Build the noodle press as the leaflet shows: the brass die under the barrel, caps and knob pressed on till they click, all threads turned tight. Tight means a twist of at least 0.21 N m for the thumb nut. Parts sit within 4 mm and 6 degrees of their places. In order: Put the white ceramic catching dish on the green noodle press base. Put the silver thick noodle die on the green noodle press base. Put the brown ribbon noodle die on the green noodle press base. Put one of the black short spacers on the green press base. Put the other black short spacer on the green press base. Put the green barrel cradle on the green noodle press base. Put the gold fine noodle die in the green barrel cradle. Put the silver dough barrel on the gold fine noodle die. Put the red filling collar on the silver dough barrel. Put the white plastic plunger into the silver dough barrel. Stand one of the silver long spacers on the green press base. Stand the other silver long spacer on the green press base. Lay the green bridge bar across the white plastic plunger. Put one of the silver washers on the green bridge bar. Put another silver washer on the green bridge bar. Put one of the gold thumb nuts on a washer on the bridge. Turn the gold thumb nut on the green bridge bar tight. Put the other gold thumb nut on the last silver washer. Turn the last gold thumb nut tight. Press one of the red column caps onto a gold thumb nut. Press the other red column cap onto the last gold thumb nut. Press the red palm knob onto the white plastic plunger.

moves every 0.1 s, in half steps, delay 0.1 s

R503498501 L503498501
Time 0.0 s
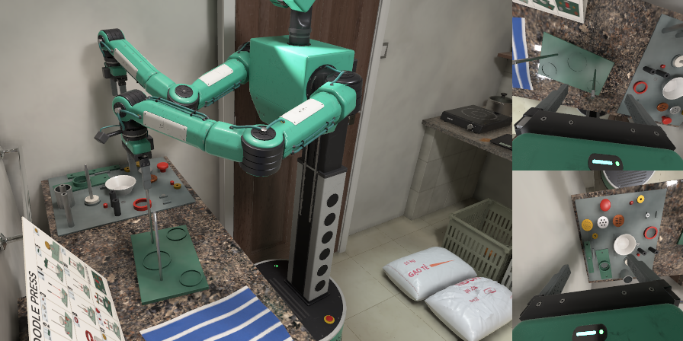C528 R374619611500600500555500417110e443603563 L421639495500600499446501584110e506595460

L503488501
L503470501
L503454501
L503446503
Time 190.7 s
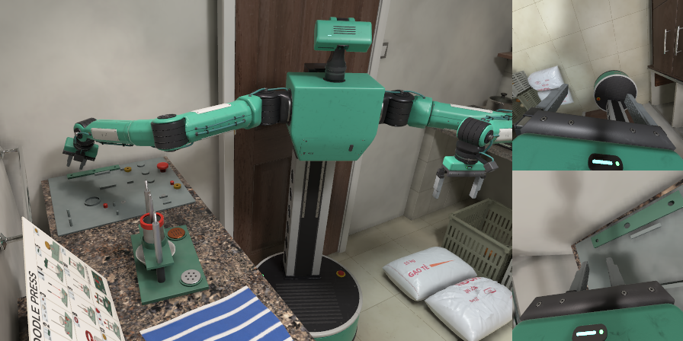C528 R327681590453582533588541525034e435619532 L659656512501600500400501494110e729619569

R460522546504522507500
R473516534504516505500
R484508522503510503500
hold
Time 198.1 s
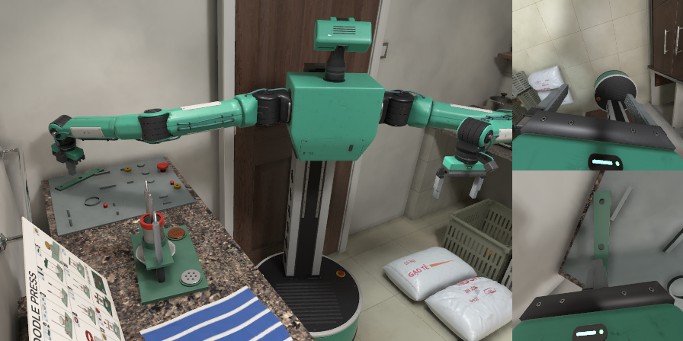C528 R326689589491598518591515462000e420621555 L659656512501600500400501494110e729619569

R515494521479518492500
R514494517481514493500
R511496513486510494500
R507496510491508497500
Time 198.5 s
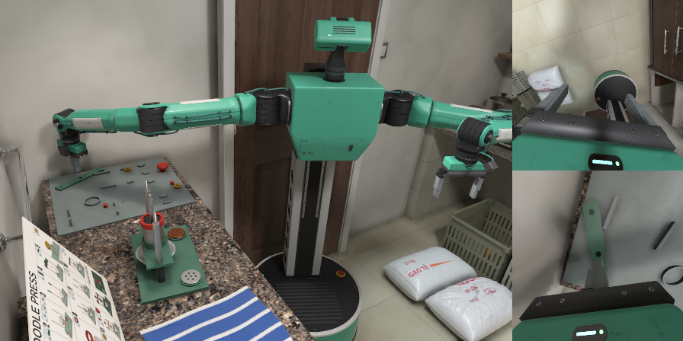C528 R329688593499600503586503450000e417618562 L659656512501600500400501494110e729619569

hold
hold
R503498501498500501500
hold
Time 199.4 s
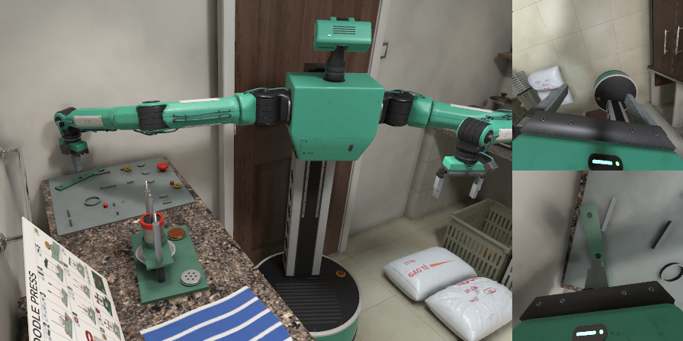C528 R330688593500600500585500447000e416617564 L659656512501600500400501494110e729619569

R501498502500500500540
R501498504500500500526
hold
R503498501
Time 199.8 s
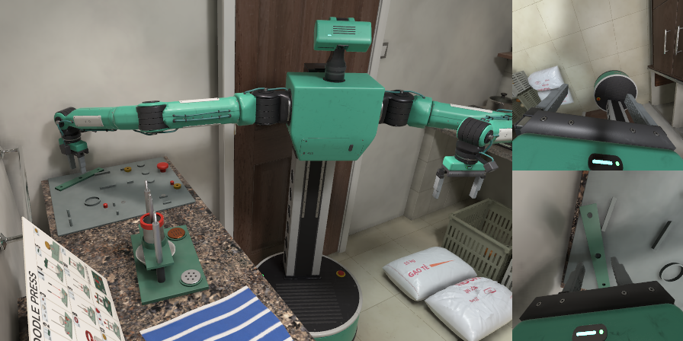C528 R330688594500600500585500447052e416617564 L659656512501600500400501494110e729619569

hold
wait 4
R501496504
hold
hold
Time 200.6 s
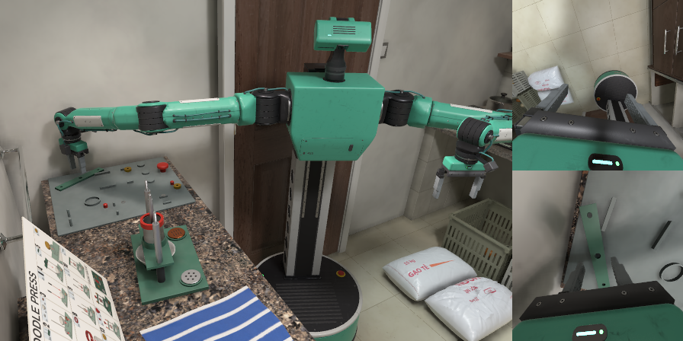C528 R330688593500600500585500447052e416617564 L659656512501600500400501494110e729619569

hold
R503516503
R505536503500498500500
R503542503
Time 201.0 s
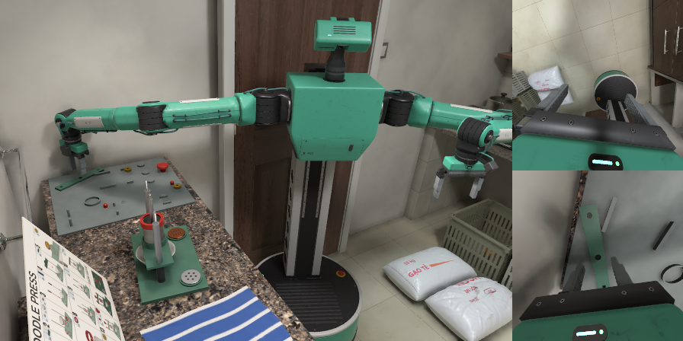C528 R330692594500600500585500448052e416618565 L659656512501600500400501494110e729619569

R501536502
R501520502
hold
hold
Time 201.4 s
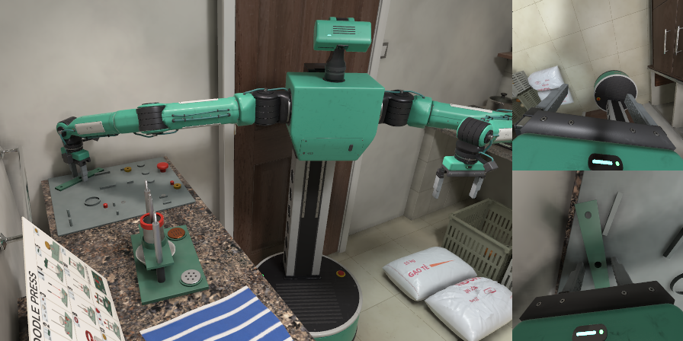C528 R330697594500600500585500448052e415619567 L659656512501600500400501494110e729619569

hold
R501496504500500500460
R501498504500500500460
R503498503500500500463
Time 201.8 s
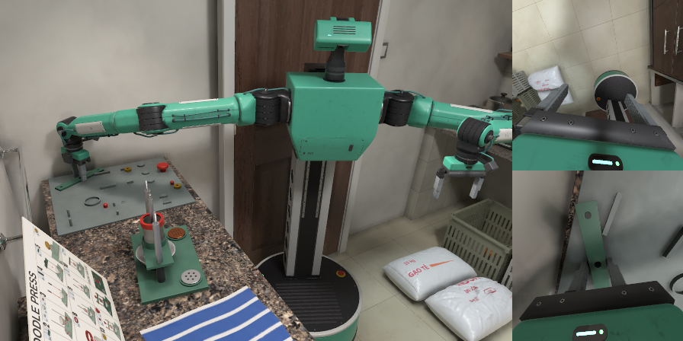C528 R330697594500600500585500448032e415619567 L659656512501600500400501494110e729619569

R503498501
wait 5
R503500501
hold
hold
R502480499
R505460496
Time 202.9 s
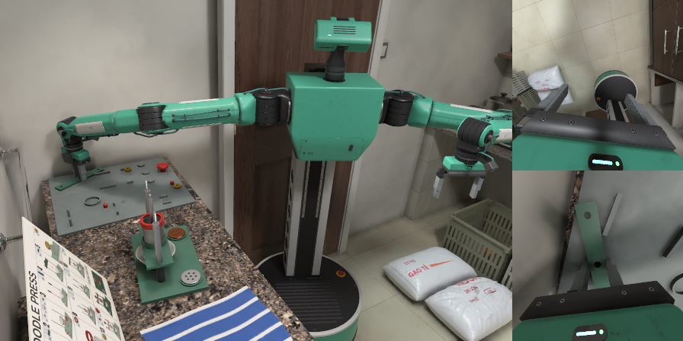C528 R330697594500600500585500448032e415619567 L659656512501600500400501494110e729619569

R521450479500496500500
R539448456500490500500
R552450433502486499500
R558456425502484499500
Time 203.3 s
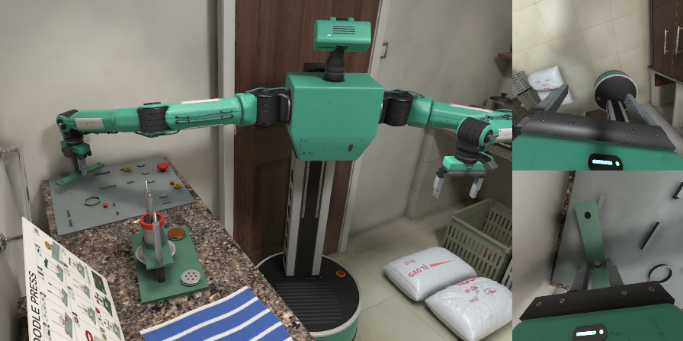C528 R335687587500600500588500452032e419615556 L659656512501600500400501494110e729619569

R561460422499484498500
R563460421499484498500
R565460419501484497500
R565460419501484497500
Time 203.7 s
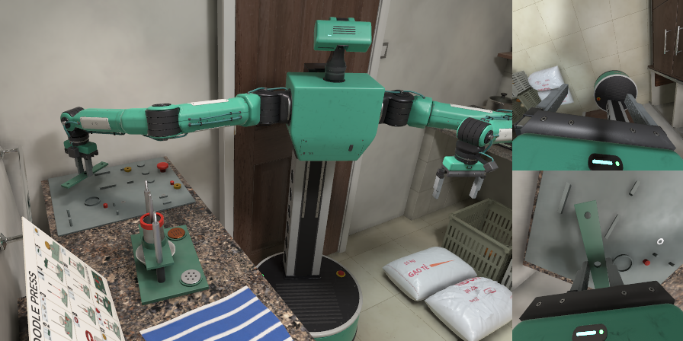C528 R348678569500600501593500463032e431609536 L659656512501600500400501494110e729619569

R563458420500484500500
R563458421500484500500
R563460421501482497500
R563460421501482497500
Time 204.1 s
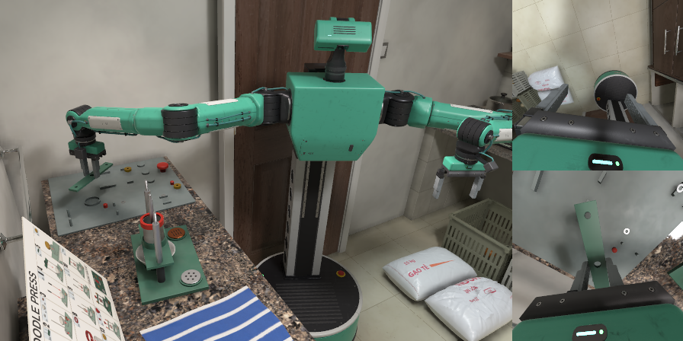C528 R364668549500600501597501477032e450602518 L659656512501600500400501494110e729619569

R563460420499484498500
R563458420500484500500
R561458420500484500500
R561460420499484498500
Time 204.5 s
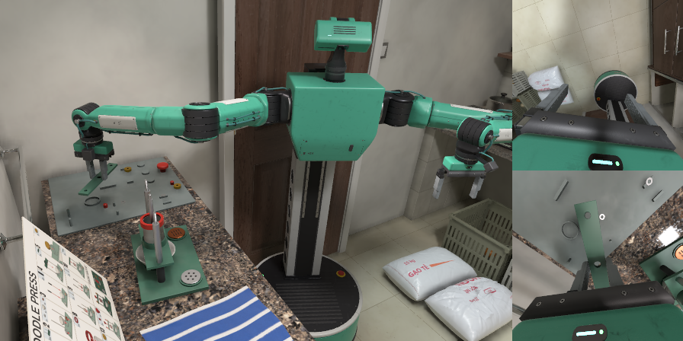C528 R376661533499600501599501487032e463599511 L659656512501600500400501494110e729619569

R563460420499484498500
R563460421500482500500
R561458422500482500500
R561458420499484498500
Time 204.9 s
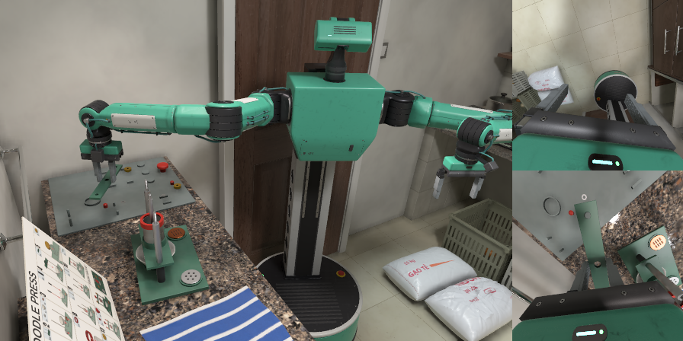C528 R389652515499600501600501500032e479595504 L659656512501600500400501494110e729619569

R561458420499484498500
R561460422500484500500
R561460420500484500500
R561460420500484500500
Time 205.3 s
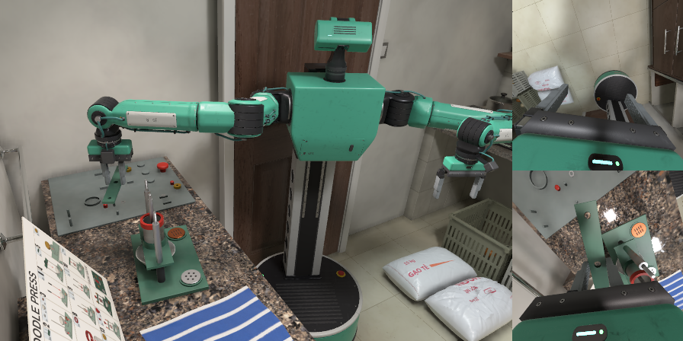C528 R403644498499600502599500513032e494591501 L659656512501600500400501494110e729619569

R561460420500484500500
R561460420499484498500
R561462420499484498500
R558466423498484501500
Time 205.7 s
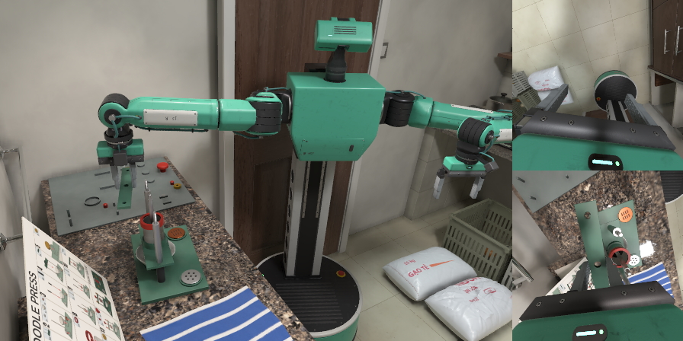C528 R417635480500600502597500525032e505589501 L659657512501600500400501494110e729619569

R553478429498484501500
R546490439499486498500
R530508461499492498500
R516520478498496501500
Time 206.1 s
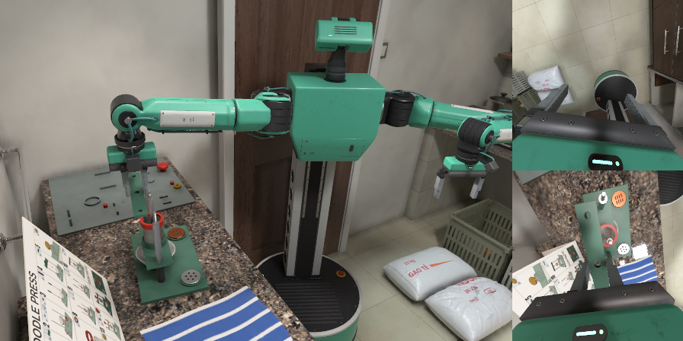C528 R428632465499600502594500535032e512588501 L659657512501600500400501494110e729619569

R506516492
hold
hold
hold
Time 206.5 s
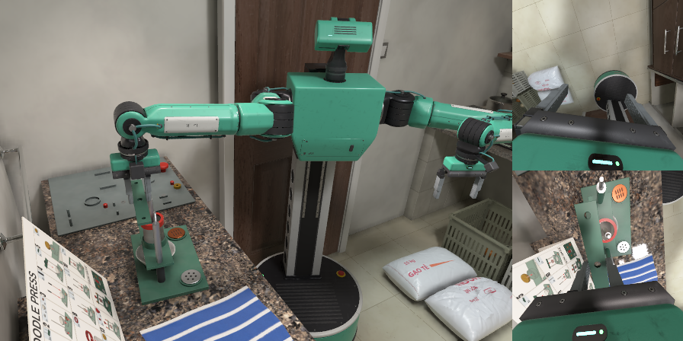C528 R429635463499600501593501536032e514590500 L659657512501600500400501494110e729619569

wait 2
R497498503
hold
R497498505
hold
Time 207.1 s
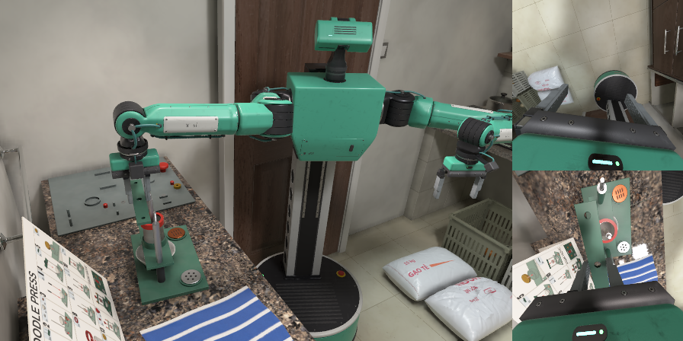C528 R429635463499600501593500536032e513590500 L659657512501600500400501494110e729619569

hold
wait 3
R503496518
R508496533
R512496544502500499500
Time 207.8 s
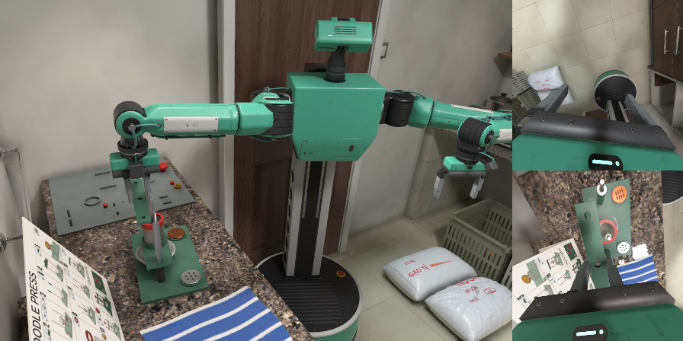C528 R429635464499600501593500536032e514590500 L659657512501600500400501494110e729619569

R513496548
R512496544
R508496533
R502498518
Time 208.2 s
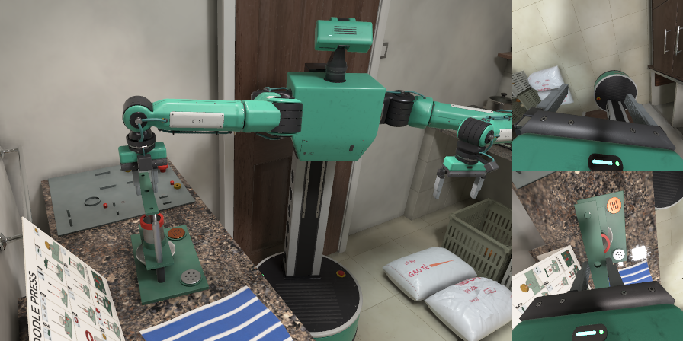C528 R432634474499600502593500536032e520589501 L659656512501600500400501494110e729619569

R498498507
hold
hold
hold
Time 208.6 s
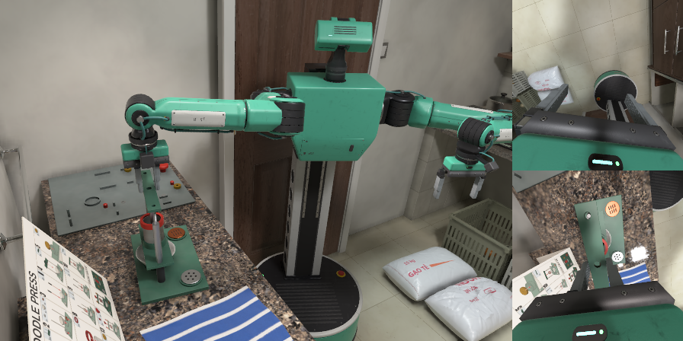C528 R432634476499600502593500536032e521589501 L659657512501600500400501494110e729619569

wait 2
R501500502
R501506502
R499508503
R499508503
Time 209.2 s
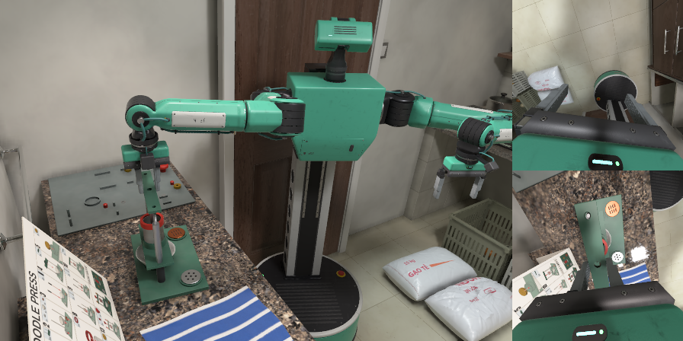C528 R432635476499600502593500536032e521589501 L659657512501600500400501494110e729619569

R499508503
R499508503
R499506503
R501508502
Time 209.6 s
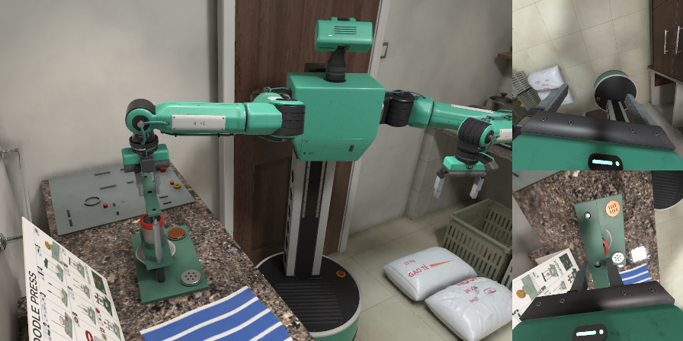C528 R432637476499600502593500536032e521590501 L659657512501600500400501494110e729619569

R501508502
R499508503
R499508504
R499508504
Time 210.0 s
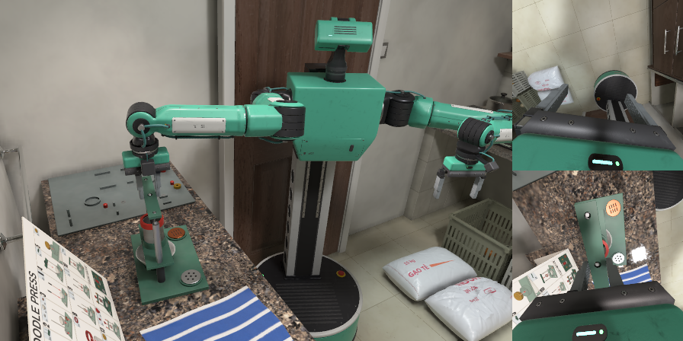C528 R432639476499600502593500536032e521591500 L659657512501600500400501494110e729619569

R499508503
R499508503
R499508503
R499506503
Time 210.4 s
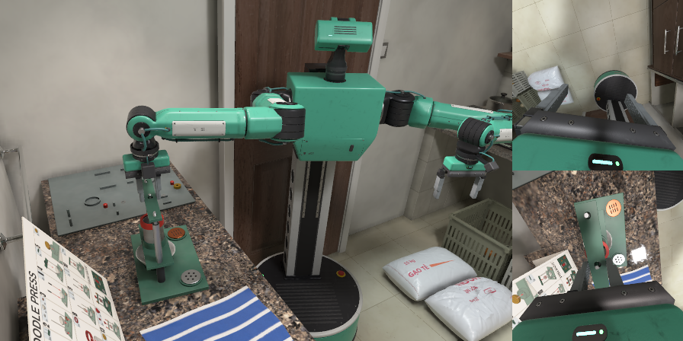C528 R432642476499600502593500536032e521593500 L659657512501600500400501494110e729619569

R499506503
R501508502
R501508502
R499508503
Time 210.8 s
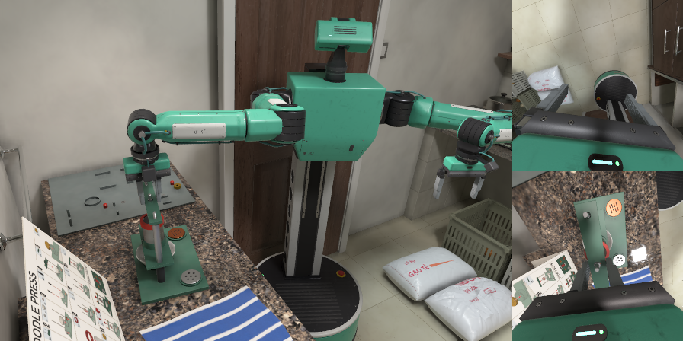C528 R432644476499600502593500536032e521594500 L659657512501600500400501494110e729619569

R499508503
R499508503
R499506503
R499508504
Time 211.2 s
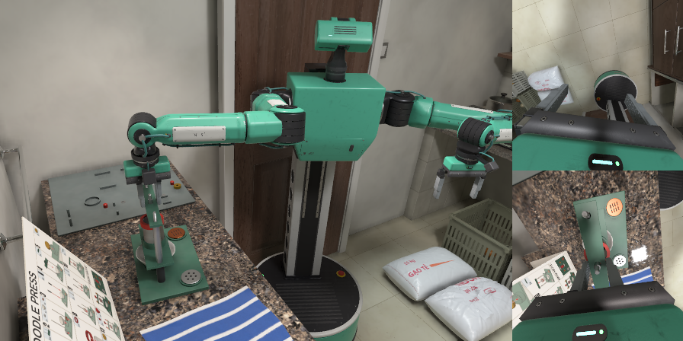C528 R432646475499600502593500536032e521595499 L659657512501600500400501494110e729619569

R499506504
hold
R499498503
hold
hold
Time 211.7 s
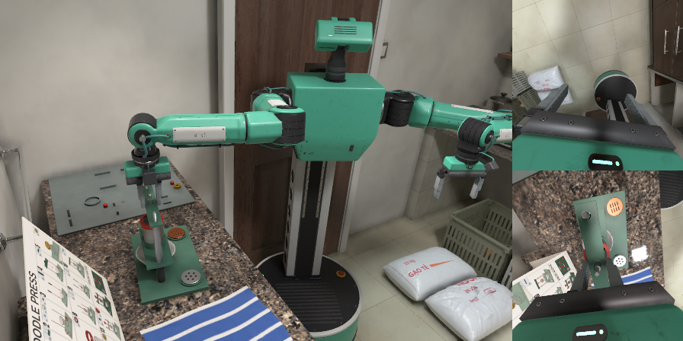C528 R432646476499600501593500536032e521595499 L659657512501600500400501494110e729619569

hold
hold
hold
R499500503502500499516
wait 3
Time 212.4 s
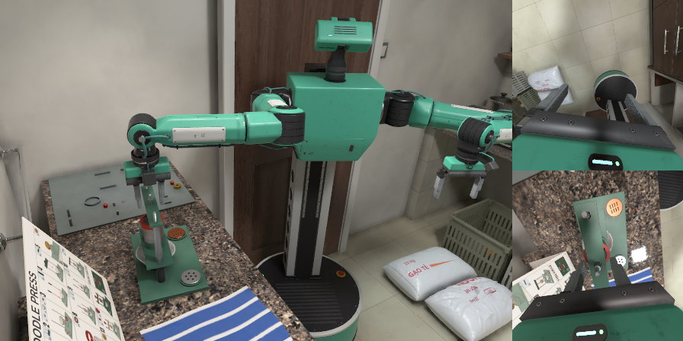C528 R432646476500600502593499536048e521595499 L659657512501600500400501494110e729619569

R499488503
R499468503
R499446503
R497426503
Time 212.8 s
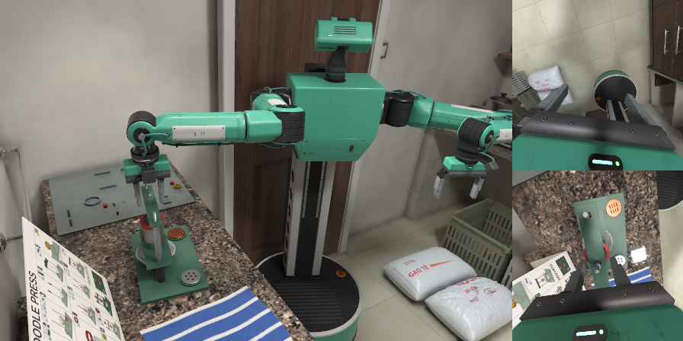C528 R432643476500600503593499536048e521594500 L659657512501600500400501494110e729619569

R486414509500494500500
R469412516498486501500
R450440526498476501500
R435488535500468500500
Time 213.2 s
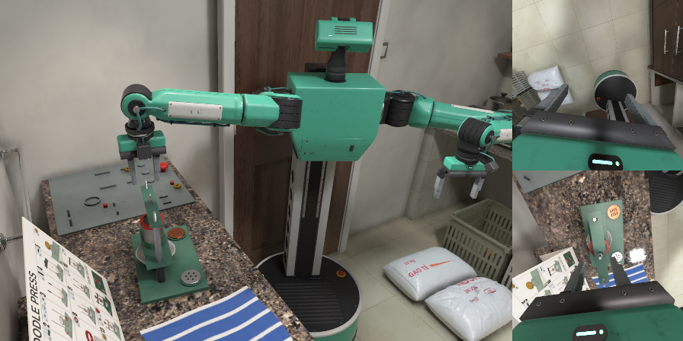C528 R429626477499600502591500541048e517585502 L659657512501600500400501494110e729619569

R428530539499464498500
R427552540499462498500
R430560545500464500500e446512500
R436562551500464500500
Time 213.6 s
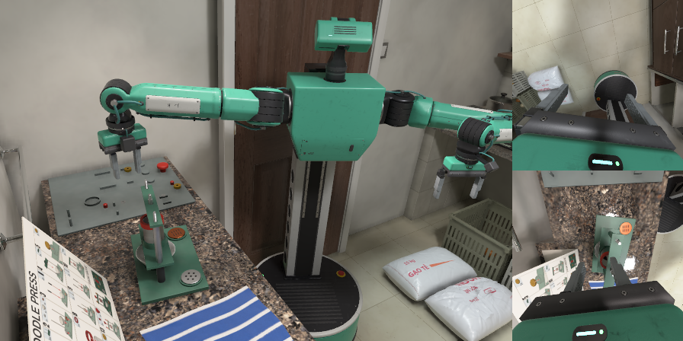C528 R412631486500600502575499566048e502584502 L659657512501600500400501494110e729619569

R440558556498464501500
R442560562498462501500
R446560567501462502500
R450560574501464502500
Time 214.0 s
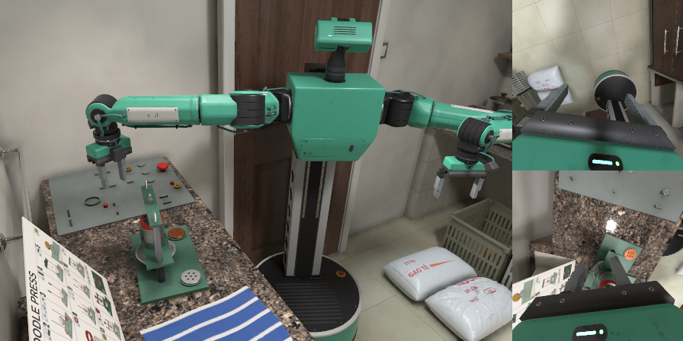C528 R401643496500600501557500582048e493586503 L659656512501600500400501494110e729619569

R457560578500464500500
R463560583500464500500
R470560585500464500500
R477560587500464500500
